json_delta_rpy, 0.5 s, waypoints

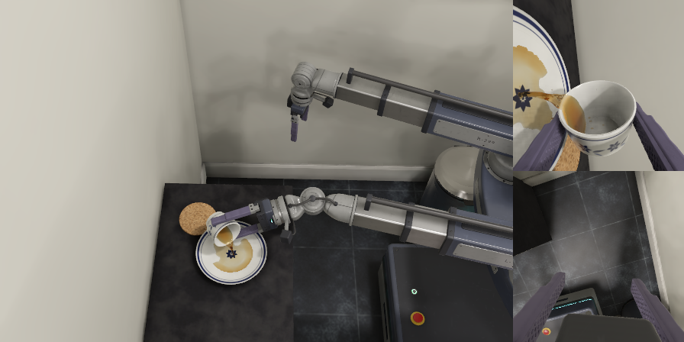R 629 -384 748, 1 0 -100, -37 -93 0, 80. L 839 95 941, 95 25 -19, 20 -2 98, 71. Camera 722 825 2270, 2 -56 -83, -100 -3 -1

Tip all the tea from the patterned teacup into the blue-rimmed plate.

{"right": {"position": {"x": -0.1, "y": 0.1, "z": 0.1}}, "left": {"position": {"x": -5.1, "y": 8.9, "z": 0.3}, "rotation": {"roll": -16.3, "pitch": -3.9, "yaw": 4.1}, "grip": 0.82}}
